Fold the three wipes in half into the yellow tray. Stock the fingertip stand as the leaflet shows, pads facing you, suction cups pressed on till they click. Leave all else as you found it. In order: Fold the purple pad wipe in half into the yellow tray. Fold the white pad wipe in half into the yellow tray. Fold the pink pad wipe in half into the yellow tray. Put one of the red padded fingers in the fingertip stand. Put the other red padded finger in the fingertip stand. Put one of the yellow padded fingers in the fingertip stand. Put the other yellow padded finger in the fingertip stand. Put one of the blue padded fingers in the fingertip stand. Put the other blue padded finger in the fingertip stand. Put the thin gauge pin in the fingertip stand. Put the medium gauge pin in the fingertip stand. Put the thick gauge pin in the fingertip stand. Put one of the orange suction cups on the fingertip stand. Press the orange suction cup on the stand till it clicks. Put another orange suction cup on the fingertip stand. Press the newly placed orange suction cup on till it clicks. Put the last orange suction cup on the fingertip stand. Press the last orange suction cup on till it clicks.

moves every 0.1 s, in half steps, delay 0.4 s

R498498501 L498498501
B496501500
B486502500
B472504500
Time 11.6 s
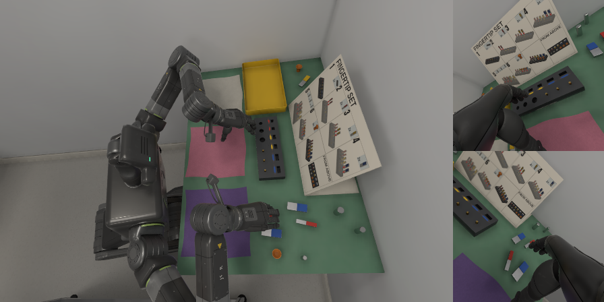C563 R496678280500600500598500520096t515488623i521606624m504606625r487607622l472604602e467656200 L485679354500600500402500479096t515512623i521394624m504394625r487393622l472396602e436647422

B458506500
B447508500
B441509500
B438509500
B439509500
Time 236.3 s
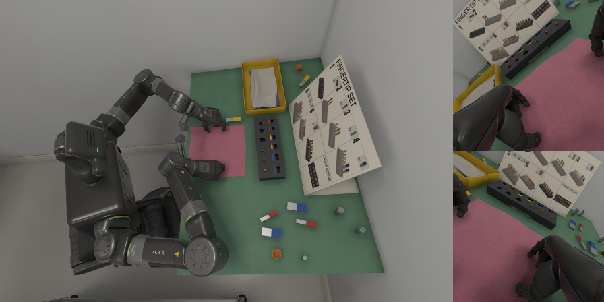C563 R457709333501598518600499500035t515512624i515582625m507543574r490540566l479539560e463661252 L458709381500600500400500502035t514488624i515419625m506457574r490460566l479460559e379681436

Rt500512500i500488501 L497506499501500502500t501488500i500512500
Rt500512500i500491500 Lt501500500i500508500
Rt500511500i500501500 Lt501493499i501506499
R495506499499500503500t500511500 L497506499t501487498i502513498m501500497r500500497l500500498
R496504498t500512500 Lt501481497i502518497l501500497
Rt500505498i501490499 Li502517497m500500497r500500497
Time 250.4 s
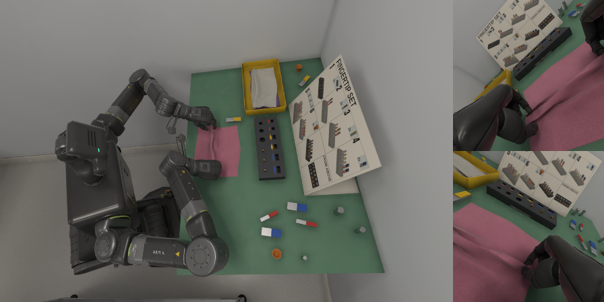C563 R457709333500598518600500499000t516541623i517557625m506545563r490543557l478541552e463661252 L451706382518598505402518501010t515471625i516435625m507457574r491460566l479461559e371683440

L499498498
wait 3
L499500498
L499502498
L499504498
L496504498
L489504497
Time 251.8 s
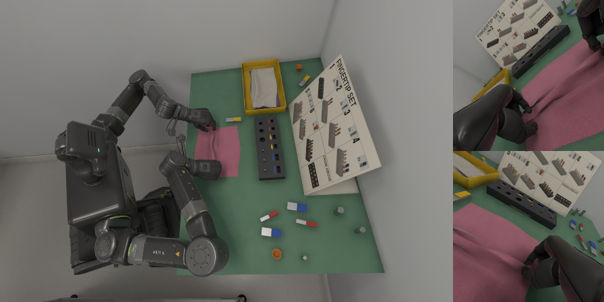C563 R457709333500598518600500499000t516541623i517557625m506545563r490543557l478541552e463661252 L450709382518598506402518501007t515468624i516435625m507457574r491460566l479461559e370685440

L478506494t500508501
L478506494t500509502
L476506495t501511502
L476506495t501512503
L476506495t501513503
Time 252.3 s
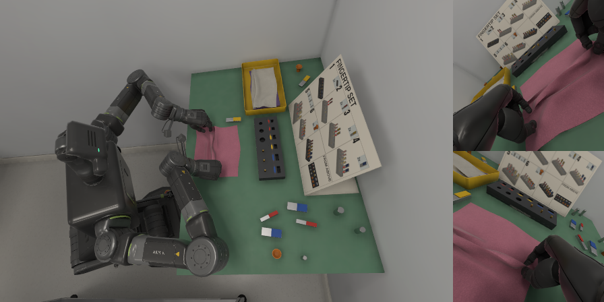C563 R457709333500598518600500499000t516541623i517557625m506545563r490543557l478541552e463661252 L445709381518598506402518501005t515466623i516435625m507457574r491460566l479461559e367685441

L476506495t501515503
L476508495t501516503
L479508496t501517503
Lt501518503
Lt501519503
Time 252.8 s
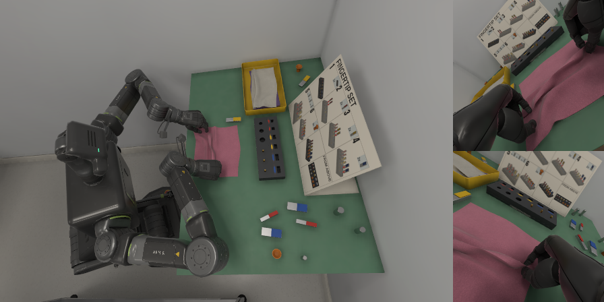C563 R457709333500598518600500499000t516541623i517557625m506545563r490543557l478541552e463662252 L441709381518598506402518501004t515465623i516435625m507457574r491460566l479461559e365685442

Lt501520503
Lt501521503
Lt501522503
Lt501522503
Lt501522503
Lt501522503
Lt500522503
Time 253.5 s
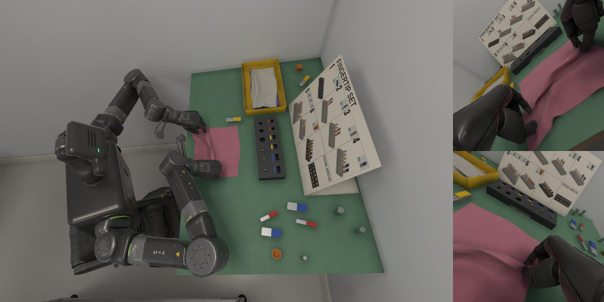C563 R457709333500598518600500499000t516541623i517557625m506545563r490543557l478541552e463662252 L439709380518598506402518501007t515468623i516435625m507457574r491460566l479461559e363685442

Lt500522502
Lt500522502
hold
L492512498t500523502
L486510497
L479508496
L476508498
L476508498
L477508497t500520501
L477508497
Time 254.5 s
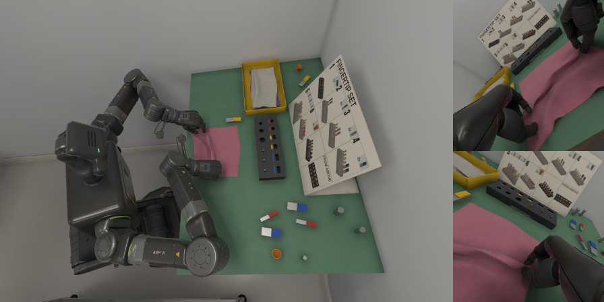C563 R457709333500598518600500499000t516541623i517557625m506545563r490543557l478541552e463662252 L438708380518598505402518501010t515471625i516435625m507457574r491460566l479461559e363684442

L477508497t500518500
L477508497t500517500
L477508497t500515500
L480508498t500498499i500503499
Lt501488498i501509498m500500497r500499498l500500498
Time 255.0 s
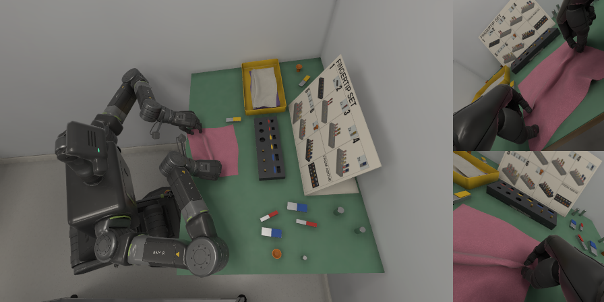C563 R457709333500598518600500499000t516541623i517557625m506545563r490543557l478541552e463662252 L434708380518598505402518501014t515475625i516435625m507457574r491460566l479461559e361684443

L492506498t501483496i502514496r500500497
Lt502484496i502513496m500500497l501500497
Lt499505502i498491502m500500502r500500502l500500502
Lr500500502l500500502
Lt499510503
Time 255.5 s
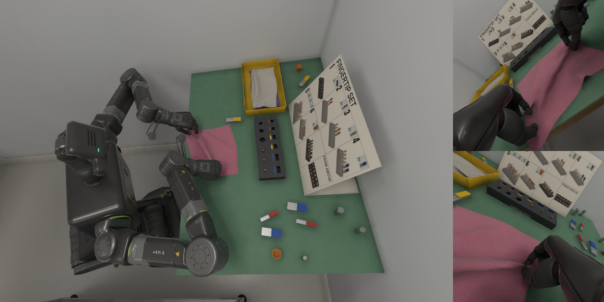C563 R457709333500598518600500499000t516541623i517557625m506545563r490543557l478541552e463662252 L430709380517598505402517501006t515470623i516441624m507457572r491460564l479461558e359684444

Lt500509502r499500501l500500501
Lt500509502
Lt500510502r500500501
L499498498t500512502i500499500
L499492498t500519501i500493500
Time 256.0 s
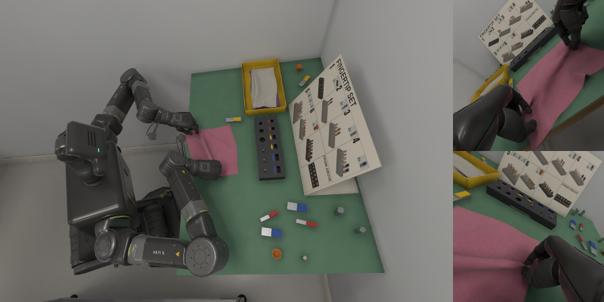C563 R457709333500598518600500499000t516541623i517557625m506545563r490543557l478541552e463661252 L431709379518598505402518501004t515466623i515436625m507456574r490460566l478461559e358684444

L499488498499498503500t500520501
L499480498500498504500t500516500
L502472499499496505500t499506500
L506468499500496507500t500494500
L512468497500494507500t500491500
L523476496501494509500t500492500
L532486495501492509500
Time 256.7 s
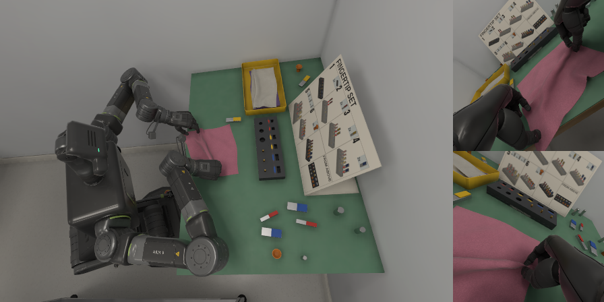C563 R457709333500598518600500499000t516541623i517557625m506545563r490543557l478541552e463662252 L431707380516599505401516500028t515486625i515429625m507456574r490460566l478461560e360683443

L535496496499490510500
L536496495500490507500
L536496495500490507500
L536498495500490507500
L533500497500490507500
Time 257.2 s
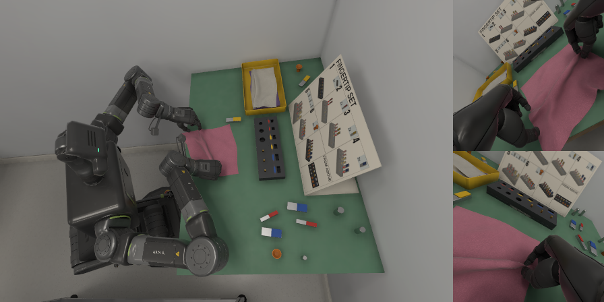C563 R457709333500598518600500499000t516541623i517557625m506545563r490543557l478541552e463661252 L435701379509599505401510495021t515478625i515429625m507456574r490460566l478461560e368679441

L528504497500490507500
L520510498
L510516497
L502518499
L499518498
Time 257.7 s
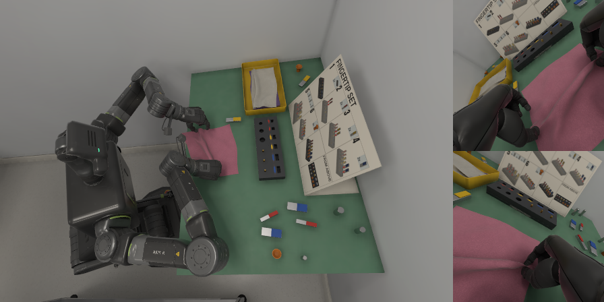C563 R457709333500598518600500499000t516541623i517557625m506545563r490543557l478541552e463661252 L443701379502600505401503487020t515478625i515429625m507456574r490460566l478461560e378678437

L497516499500498500500
L497514499
L497510499
L497508499
L499506498
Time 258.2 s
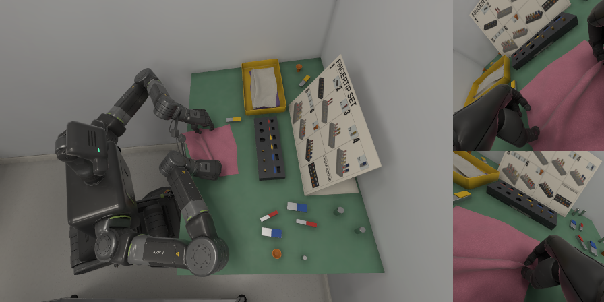C563 R457709333500598518600500499000t516541623i517557625m506545563r490543557l478541552e463661252 L446705378500600505401500484020t515478625i515429625m507456574r490460566l478461560e380680436

L499502498
hold
hold
hold
L499502498
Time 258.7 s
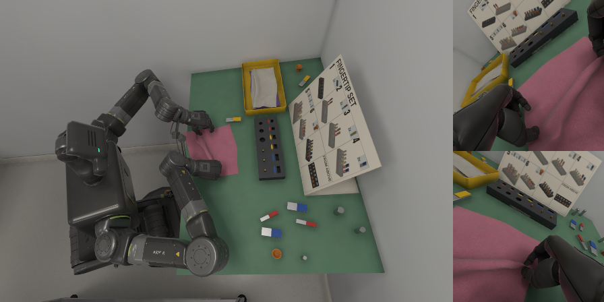C563 R457709333500598518600500499000t516541623i517557625m506545563r490543557l478541552e463661252 L446708378499600505401500483020t515477625i515429625m507456574r490460566l478461560e380682436

L499506498
L497508499
L498508501
L497508499
hold
L498510501
Lt500501500
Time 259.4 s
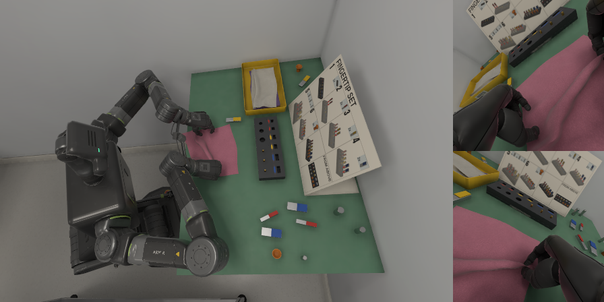C563 R457709333500598518600500499000t516541623i517557625m506545563r490543557l478541552e463661252 L446709378500600505401500483020t515477625i515429625m507456574r490460566l478461560e380682436

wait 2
L497494499
L497492499i500499501
L490492499
Rt500507498i500493498 L482496497
Rt500505498i500495498r500500499l501500499 L482500497
L491504496i500501499
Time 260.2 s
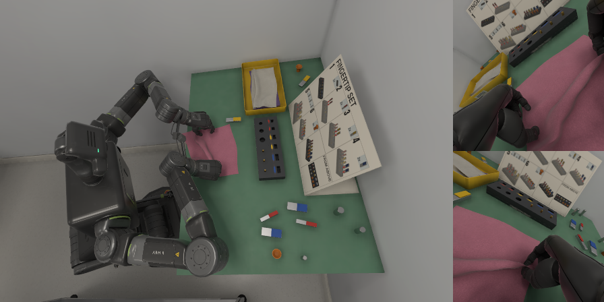C563 R457709333500598518600500499000t516541623i517557625m506545563r490543557l478541552e463662252 L446709378499600505401500483020t515478624i515429625m507456574r490460566l478461560e380682436

Rl501500500
Ri501495499 L499502498
hold
hold
Lt500499500
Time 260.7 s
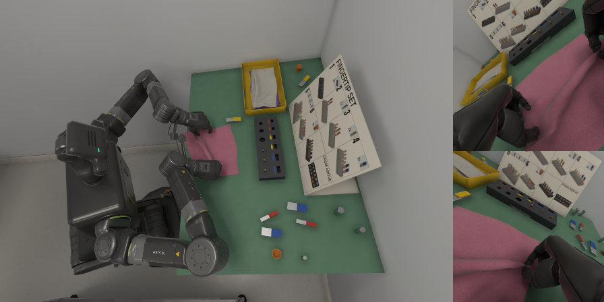C563 R457709333500598518600500499000t515541623i516557624m506545563r490543556l478541551e463661252 L443709378500600505401500483021t515478624i515428626m507456574r490460566l478461560e379682436

Lt500494499i500505499m500500499r500500499l501500499
L499504498t501491499i501508499m500500497r500500497l501500497
hold
L500506500t501494499m500500497r500500497l501500497
L500506500t501496499i500501500m500500497r500500497
Lt501497500i499499501m500500497l500500498
Li499498501r500499499l499499499
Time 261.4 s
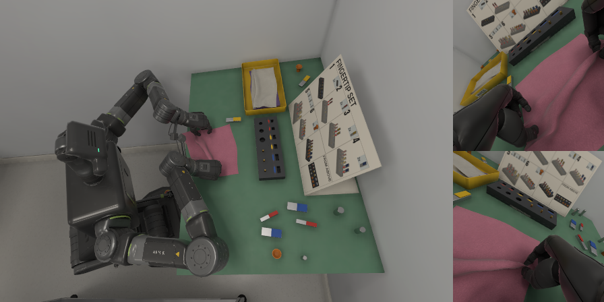C563 R457709333500598518600500499000t515541623i516557625m506545564r490543556l478541551e463662252 L443709378499600505401500483015t514475624i516433624m507456572r490460564l479461558e379682436

Lt501497500m500500501
Li500498500r499499501l500500501
Lm500500503r499500502l501500502
Lr500500502
Lt501498500m499500502r500500502l500500502
hold
L500504500501500502500i499498501m500500502r500500501
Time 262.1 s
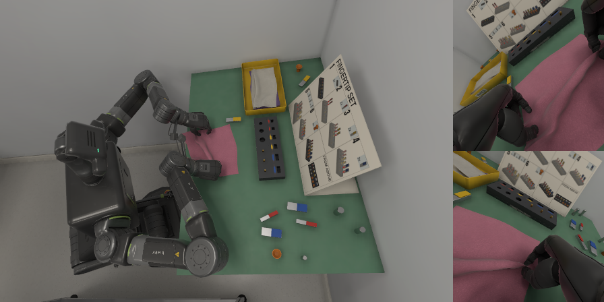C563 R457709333500598518600500499000t515541623i516557625m506545564r490543556l478541551e463662252 L443709378499600505401500483014t514475624i516435625m507457569r490459561l478460556e379683436

hold
L500506500r500500501
hold
Ll501501501
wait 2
Lt501494499i500502500
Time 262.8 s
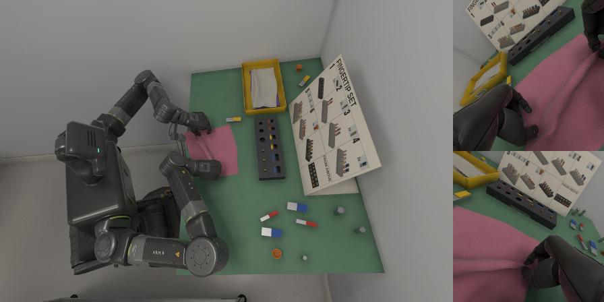C563 R457709333500598518600500499000t515541623i516557625m506545564r490543556l478541551e463662252 L443709378499600505401500483014t514475624i516435625m507457573r490459565l478460558e379682436

Lt502488497i501507498m500500498r500500498l500499498
Lt502482495i502513496m500500497r500500497l500500497
Lt502485496i502513496m500500497l501500497
Lm500500497r500500497l501499498
Li501508498m500500497r500500497l501499498
L496504498t500495499m500500497l500500498
L497506499t500494498i501509497m500500497r500499497l500500498
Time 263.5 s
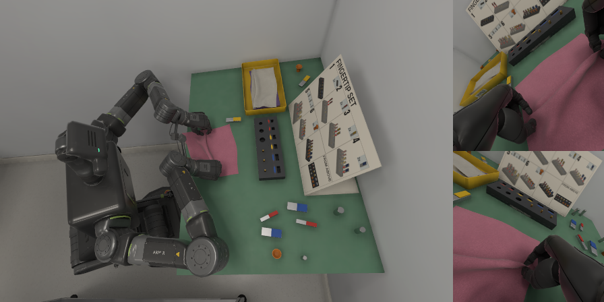C563 R457709333500598518600500499000t515541623i516557625m506545564r490543556l478541551e463662252 L444710378499600505401500483000t516461621i516441623m507457570r490460563l479461556e379683436

Lt500493498i501509497m500500497l500500498
Lr500499498l500499498
L497508499t500494499m500499498r500499498
Li501508498l500499499
Lt500496499i501507498m500499499r499499499l500499499
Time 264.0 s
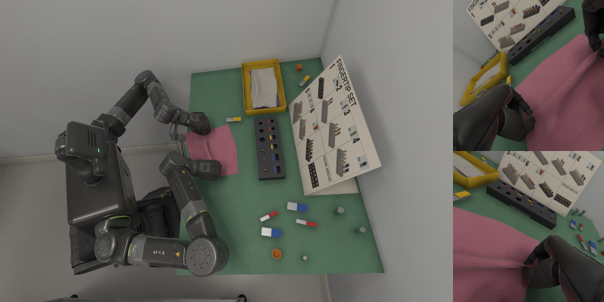C563 R457709333500598518600500499000t515541623i516557625m506545564r490543556l478541551e463661252 L444710378499600505401500483000t516459621i516444623m507457565r490459559l479460553e379683436

Lt500497499i501506498r499499499
Lt500499500i501504499
Lt500501501i500502500
Lt500501501i500501500m500500501r500500501l500500501
Lm500500502r500500502l501501502
L496506500t500494498i501507498
Lt501490496i502511496
L497504499m500500499r500500499l500499499
Lt501490496i502512496
Lr500499498
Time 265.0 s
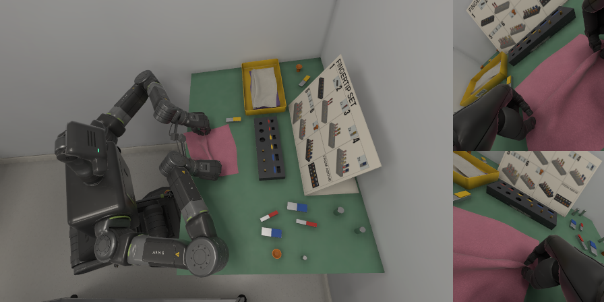C563 R457709333500598518600500499000t515541623i516557625m506545564r490543556l478541551e463662252 L444710378499600505401500483000t516460622i516444624m507455564r490458557l478459552e379683436

Ll500500499
L496502500t501489496
Lm499499499
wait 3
R499494498 L499498498
R497490499 L500494500
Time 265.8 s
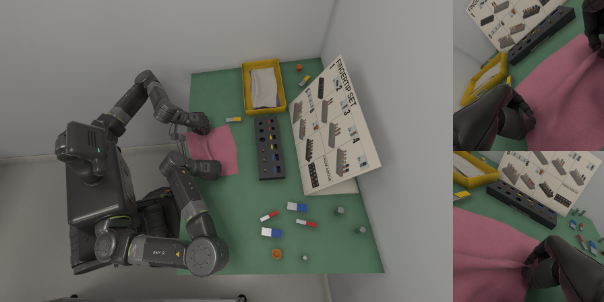C563 R457709333500598518600500499000t515541623i516557625m506545564r490543556l478541551e463662252 L443709378499600505401500483000t516460622i516445624m506455563r490457556l478458551e379683436

R498484501 L502488499
R497482499 L502482499t501488496i502511496
R499480498502498499500 L503478498499502498500
R498480497 L507478500499504498500
R496480498501496497500 L510478501498506497500i502512495
R495480499501496497500 L511480503498506497500t501488495
R495482499501496497500 L511482503498506497500
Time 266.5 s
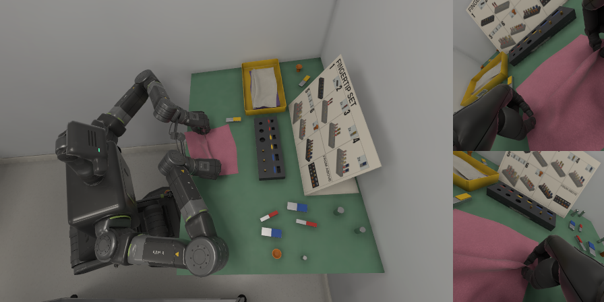C563 R457707333500598518600500500000t515541623i516557625m506545564r490543556l478541551e463660252 L444708378498600505401499483000t516460623i516445624m506455562r490457556l478458551e380682436

R496484498502496499500 L510484501499506498500
R496486498502496499500 L510486501499506498500
R497488499502496499500 L508488502499504498500
R497488499502496499500 L505488501499504498500
R497490499502496499500 L505488501499504498500
